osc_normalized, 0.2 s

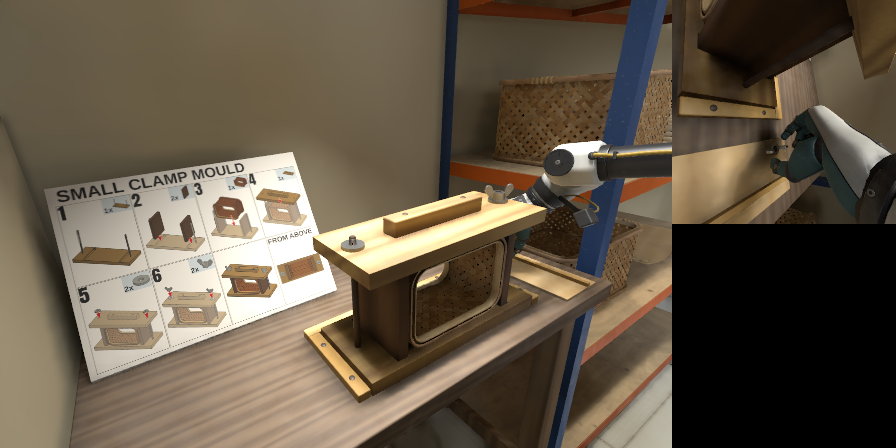R 459 -602 35, 11 -32 -94, 94 34 0, 21, tips 15 22 124, 15 72 125, 6 43 74, -10 40 66, -22 39 60. Base. Camera 415 145 379, 47 -81 -36, -87 -48 -6

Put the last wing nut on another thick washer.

[0.000, -0.003, -0.059, 0.000, 0.000, 0.000, 0.57, 0.000, 0.000, 0.000, 0.000, 0.000, 0.000, 0.000, 0.000, 0.000, 0.000, 0.000, 0.000, 0.000, 0.000, 0.000, 0.000, 0.000, 0.000]
